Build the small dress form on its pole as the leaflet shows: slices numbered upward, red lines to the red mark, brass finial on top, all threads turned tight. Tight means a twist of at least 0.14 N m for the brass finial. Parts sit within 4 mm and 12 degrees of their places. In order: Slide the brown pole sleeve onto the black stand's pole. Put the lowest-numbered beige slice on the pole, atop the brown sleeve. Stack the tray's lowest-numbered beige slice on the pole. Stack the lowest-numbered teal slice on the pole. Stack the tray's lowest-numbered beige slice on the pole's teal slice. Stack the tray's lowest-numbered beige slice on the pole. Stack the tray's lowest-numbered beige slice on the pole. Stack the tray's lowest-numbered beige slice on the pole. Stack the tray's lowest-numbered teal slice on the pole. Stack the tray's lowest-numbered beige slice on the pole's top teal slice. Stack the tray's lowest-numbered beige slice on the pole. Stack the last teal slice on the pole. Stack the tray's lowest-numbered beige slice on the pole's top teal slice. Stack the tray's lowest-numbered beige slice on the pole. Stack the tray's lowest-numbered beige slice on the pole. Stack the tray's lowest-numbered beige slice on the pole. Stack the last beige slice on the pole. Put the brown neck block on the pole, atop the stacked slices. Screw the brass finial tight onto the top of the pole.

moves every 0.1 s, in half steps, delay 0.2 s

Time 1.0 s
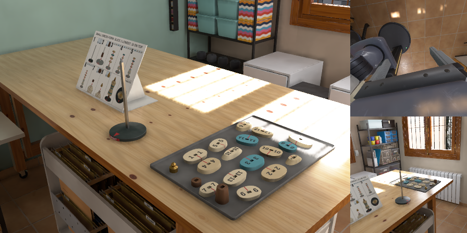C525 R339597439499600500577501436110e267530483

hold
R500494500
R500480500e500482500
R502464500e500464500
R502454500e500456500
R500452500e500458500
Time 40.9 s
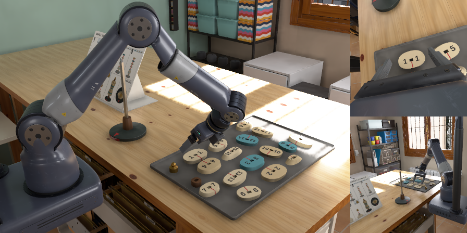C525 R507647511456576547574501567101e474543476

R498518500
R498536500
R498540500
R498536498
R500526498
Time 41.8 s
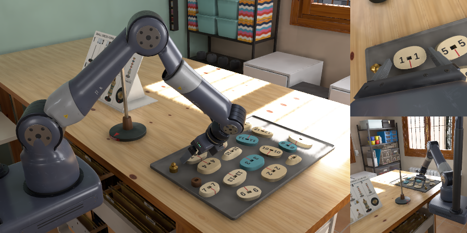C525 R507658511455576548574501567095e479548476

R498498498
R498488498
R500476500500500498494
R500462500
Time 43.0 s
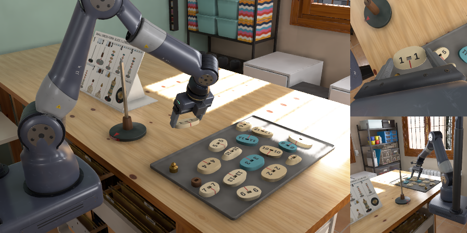C525 R498626523481590539591501540089e444522479

R440398552486558498500
R434402550494560500500
R428404550502562502500
R422406549512560500500
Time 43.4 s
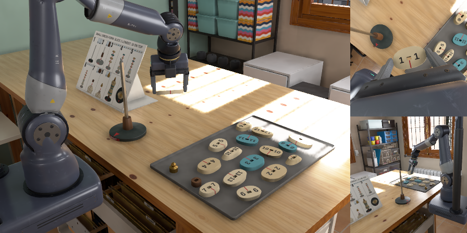C525 R485604535501595531600500498089e419514475

R418412549520558497500
R418426549524552493500
R420444549524546489500
R426466554522538487500
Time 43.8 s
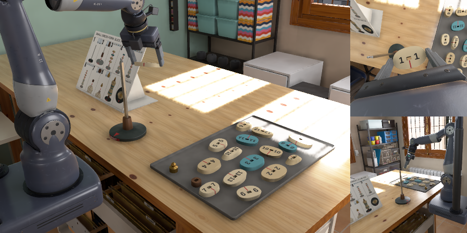C525 R468585546520590538590499456089e401514461

R436484554520530489500
R450502544516522491500
R461512533514516492500
R475514523510510494500
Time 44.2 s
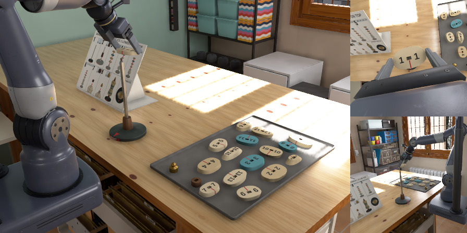C525 R452581558540580544575499434089e402515453

R486512514506506496500
R492508508502504498500
R496506502
hold
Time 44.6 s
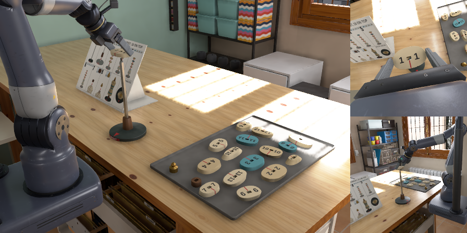C525 R449583561544577546572499431089e404514455

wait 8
R502500498
hold
hold
hold
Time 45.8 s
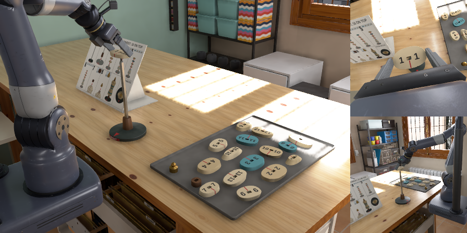C525 R449584561544577545572499431089e404514455

R502500500500502500500
R502504500
R500508500500502500500
R500510498
R500512498
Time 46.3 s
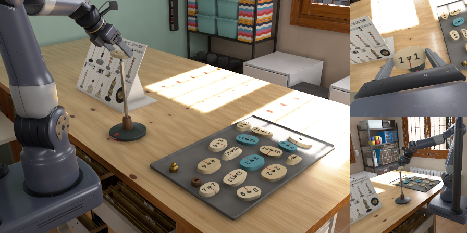C525 R449585561545577545571499430089e404514456

R502512500
R502510500
R502510498
R500510498
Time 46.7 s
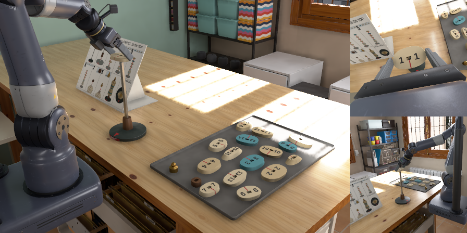C525 R449588561545577545571499430089e405514456

R500510498
R500510498
R500510500
R500510500
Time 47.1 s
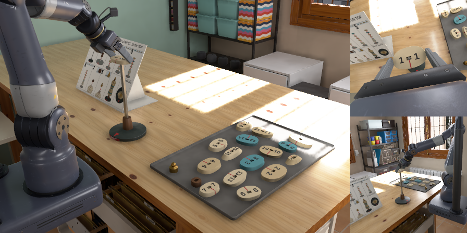C525 R449590561545577545571499430089e405514457

R502506498
hold
hold
R500526498
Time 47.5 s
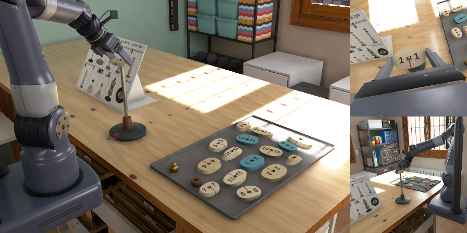C525 R449591561545577545571499430089e405514458

R500558498
R502584500
R502598500
R502604498
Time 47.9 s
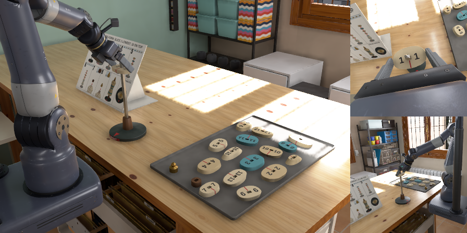C525 R449603561545577545571499430089e406513464

R502606498
R502602498
R500596498
R500580498
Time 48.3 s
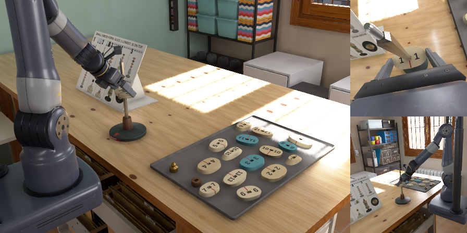C525 R449626560544577545572499430089e411514482

R500564498
R500544498
R500526498
R500514498
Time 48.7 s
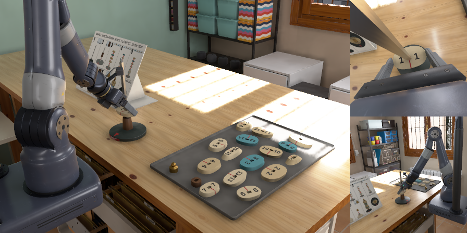C525 R449640560545578545571499430089e414519497

R502506498
R502502498
hold
hold
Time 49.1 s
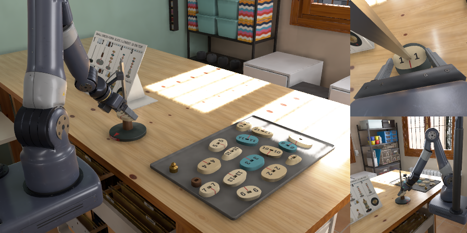C525 R449642560545577545571499430089e415519500

R500502498500500500515
hold
hold
hold
R500496498
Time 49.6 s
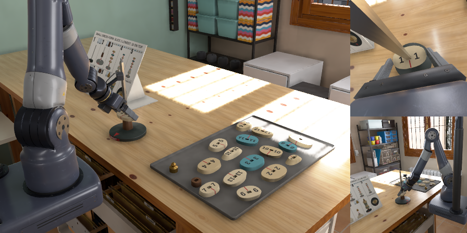C525 R449643560545577545571499430104e415520500

R498488494
R490480488
R481474479
R477472473
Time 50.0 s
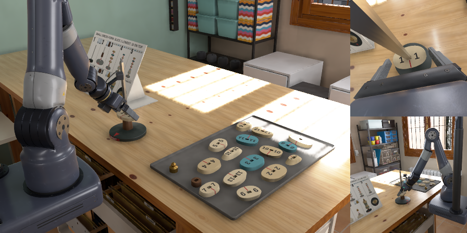C525 R448641559545578545571499430104e414518497

R479472471496500504500
R485472469494502506463
R495468464492502508500
R505468458490500510500
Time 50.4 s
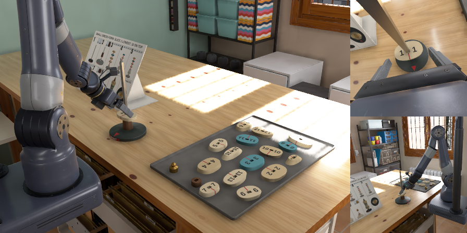C525 R443634553543579543571499430103e410515485

R515472456490500510500
R525476459490500510500
R537478461490500512500
R547480462490500512500
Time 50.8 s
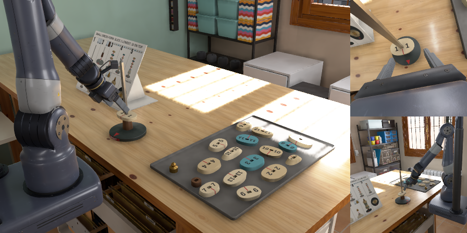C525 R445629545538584538571499429072e408513470

R559484458486500514500
R574488452483500515500
R588490451483500515500
R600494449483502515500
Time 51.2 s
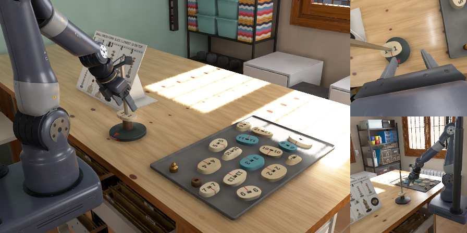C525 R457625536530591529571500429067e407513467

R612500448483502515500
R618506446484502513500
R618512444488502510500
R618514446492502506500
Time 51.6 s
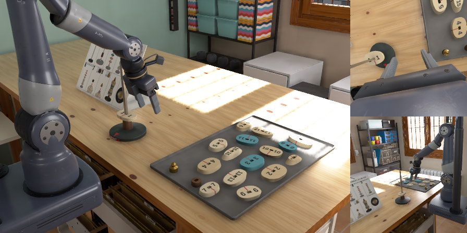C525 R482624524517597518570501428067e418514475

R618518446
R618522446498502498500
R616524444504502492500
R614524444508502488500
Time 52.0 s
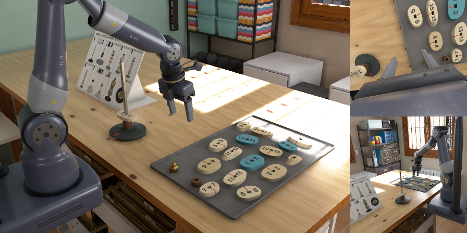C525 R505627514514598515569501428067e437519479

R614524442511502484500
R614526442513502482500
R614526444517500479500
R614528444519500477500
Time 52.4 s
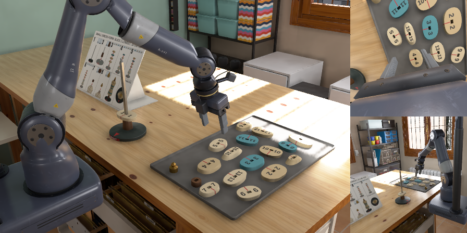C525 R530632502522595522568501427067e453526475

R612532446521502475500
R606534449519502475500
R585536461515502480500
R561538472513502484500
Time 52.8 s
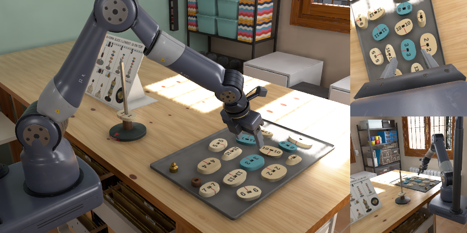C525 R557639489539584537567501426067e468536467

R535536485508500488500
R516528495504500492500
R504518500502500496500
R500510500502500498500
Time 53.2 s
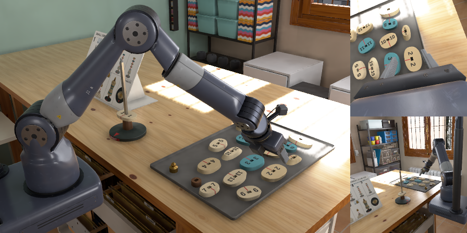C525 R566646485546578542567501426067e476545463

hold
hold
hold
hold
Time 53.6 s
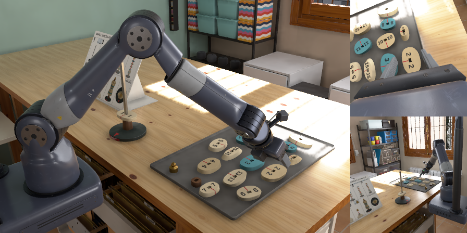C525 R567648485547577543567501426067e477545463

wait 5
R496498502
hold
hold
R498498500
hold
hold
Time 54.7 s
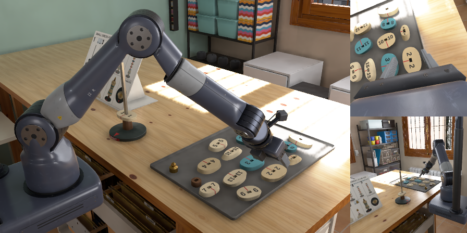C525 R567648485547577543567501426067e476545463

R498512500
R498530500500502500500
R498538500
R498538500
R498530500
R498520500500500500486
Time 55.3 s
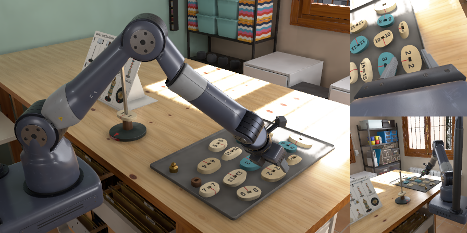C525 R566654485547577543567501425067e480549463

R498508500
hold
hold
hold
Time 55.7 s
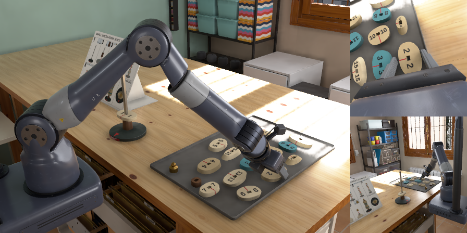C525 R566659485547577543566501425067e481551463

hold
hold
hold
R498498500500500500494
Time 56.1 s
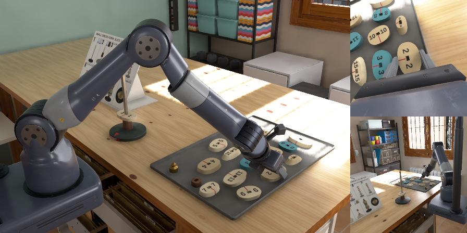C525 R566658485547578543566501425058e481551463

R500490498
R500478498
R500464498
R498454500
R478448511500494498500
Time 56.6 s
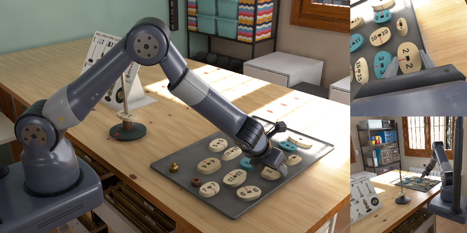C525 R567654485547578543567501425058e479549463

R449446530500486500500
R424442547500478500500
R404438559500470500500
R396434563500464500500
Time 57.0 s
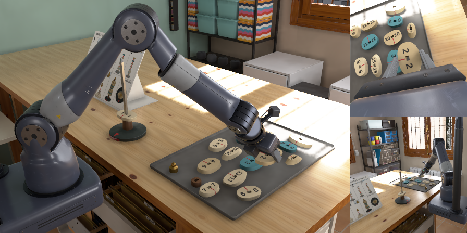C525 R557643491543577547573500432058e470539465

R394434564500460502500
R394434564502458502500
R394434564502456500500
R396434565500454500500
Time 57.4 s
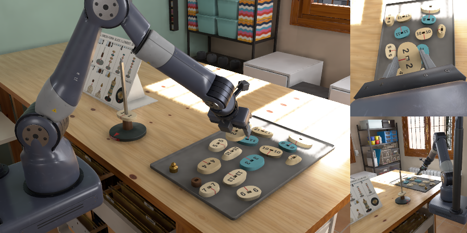C525 R534628504528577557589501455058e454526469

R396434565500452502500
R396434565500450502500
R396432565502450500500
R396432565502450500500
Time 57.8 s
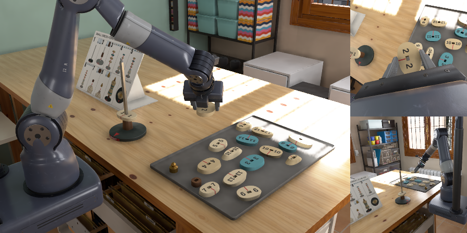C525 R509612520504577563600501494058e439519472

R398432563500450502500
R398428565500452502500
R400428565502454502500
R400430565502454502500
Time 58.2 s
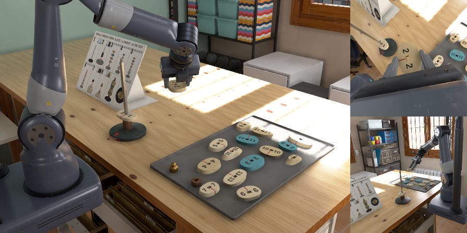C525 R487597534481577561596501529058e427516474

R400430567500456500500
R400438569500460500500
R398448573502462502500
R410470567502468502500
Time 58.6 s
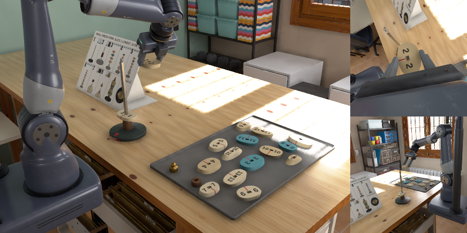C525 R467584547465578553584501555058e418514474

R426494556502476502500
R447508538502486502500
R463512527500490500500
R480510513500494500500
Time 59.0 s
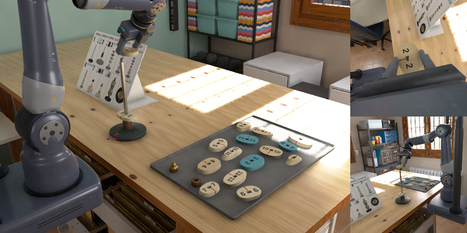C525 R451582559455577546572501569058e417514477

R490506506
R496502502
hold
hold
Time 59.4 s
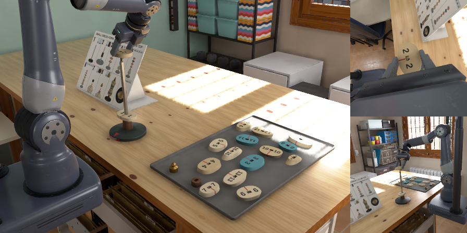C525 R448584561454577544570501571058e417514478

R500500498
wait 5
R502500498
hold
hold
hold
R500502496
R500506496
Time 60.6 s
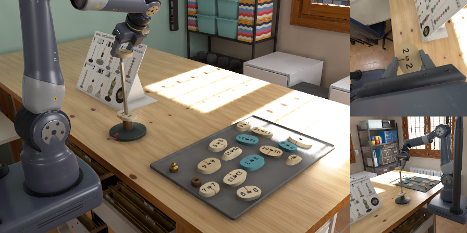C525 R448584561454577544570501571058e417514478

R500508496
R500510498
R500510498
R500510498
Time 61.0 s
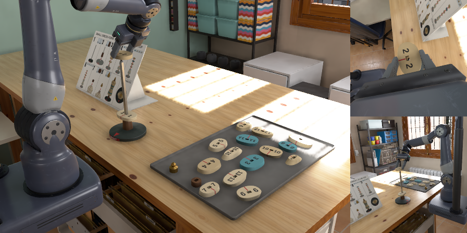C525 R448586561454577544570501571058e418514478

R500510498
R500510498
R500510498
R500510500
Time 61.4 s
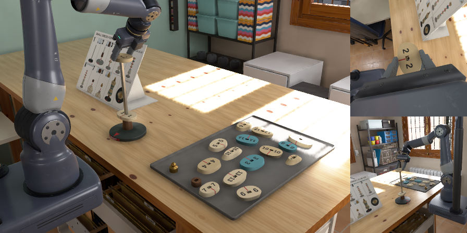C525 R448589561454577544570501571058e418515478

R500510500
R500510498
R500508498
hold
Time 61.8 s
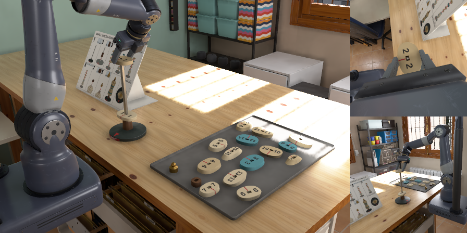C525 R448591561454577544570501571058e419515479

hold
hold
R500524498
R500554498
R500578498
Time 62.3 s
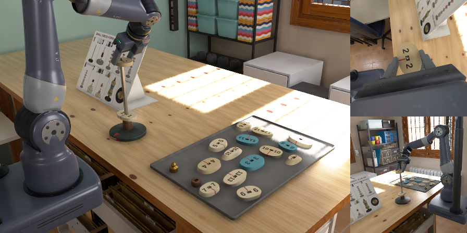C525 R448593561454577544570501571058e419515480

R500590498
R500598498
R502598498
R500598496
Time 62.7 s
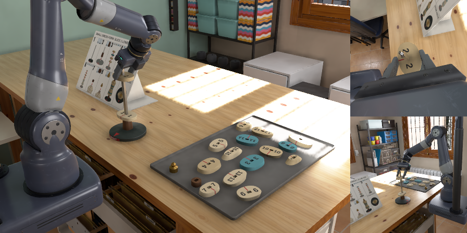C525 R447613561454577544570501571058e426517487

R500594498
R500578498
R500558496
R500538496
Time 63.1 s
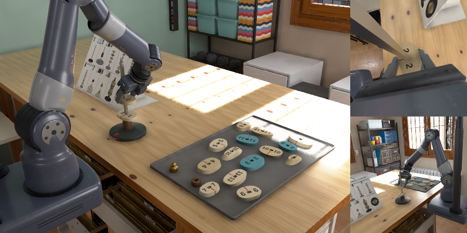C525 R447633561453577544570502571058e436523496

R500522498
R500510498
R500504498
hold
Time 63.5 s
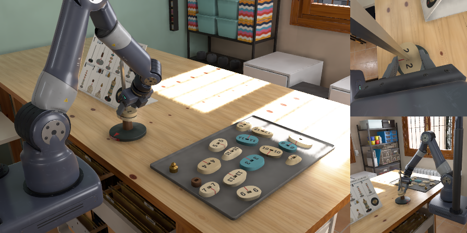C525 R447639561454577544570501571058e439525499

hold
R500500498500500500515
hold
hold
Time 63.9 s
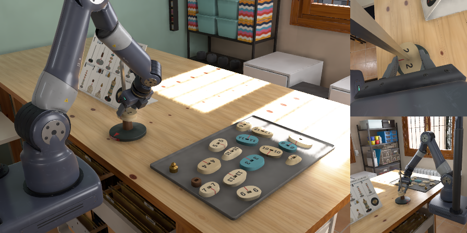C525 R447639561454577544570501571058e439525499

R500498498
hold
R504490494
R508482490
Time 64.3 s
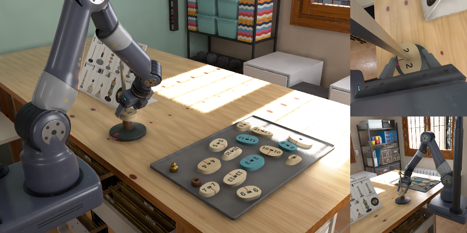C525 R447639561454577544570501571073e439525499

R517476481
R527476473
R547482464500510498500
R565490456498522498500
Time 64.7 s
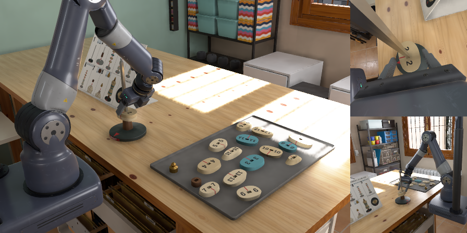C525 R450636558454577544570501571073e439523495

R584498445494532498500
R598506439494540496500
R606510440494548496500
R606514442494552496500
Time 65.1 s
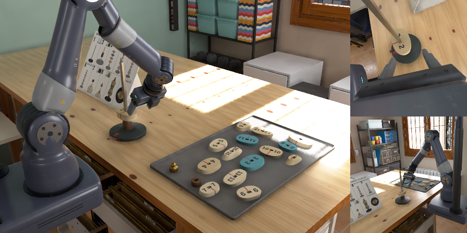C525 R466634547464579550583502556073e442523488

R610518444494556498500
R610520446494558498500
R612520444496560498500
R612516442498560498500
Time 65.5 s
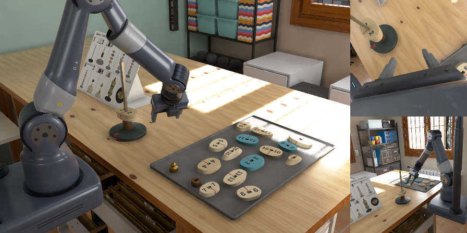C525 R493638533491582557599502514073e448524482

R612514440500560500500
R608514440502560498500
R610514438504560496500
R608512438504556496500
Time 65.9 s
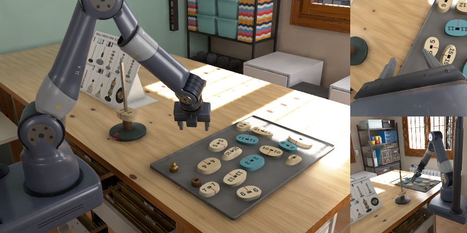C525 R514641522513582556597502475073e455528477

R608512438504552496500
R606514438504548496500
R590514447504538496500
R569512458504528494500
